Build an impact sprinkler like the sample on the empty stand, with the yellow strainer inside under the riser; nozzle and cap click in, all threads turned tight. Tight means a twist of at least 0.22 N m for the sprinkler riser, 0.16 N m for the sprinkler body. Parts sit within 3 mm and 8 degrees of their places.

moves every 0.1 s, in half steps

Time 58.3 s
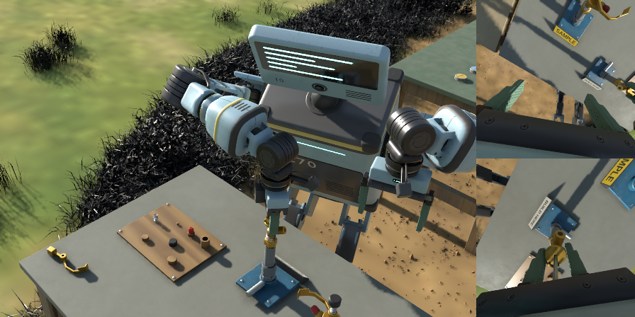C535 R527724494500600501499501400035e473661548 L586691464500600500409500542110e654663487

R500500500498602499500
R500500500498564499500
R500500500497524501500
hold
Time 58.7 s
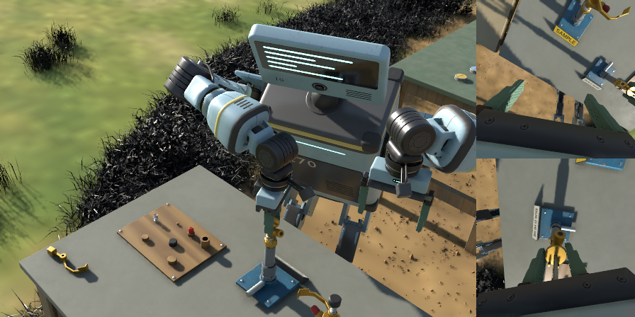C535 R527724493500600501460501408035e475656550 L586691464500600500409501542110e654663487

hold
R500498500497498501515
hold
hold
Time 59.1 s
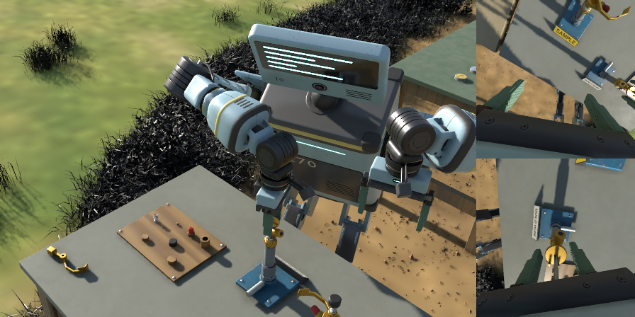C535 R527724494500600500461500408050e475656550 L586691464500600500409501542110e654663487

hold
R498502499500494500534
R498502499500456500500
R500500500500414500500
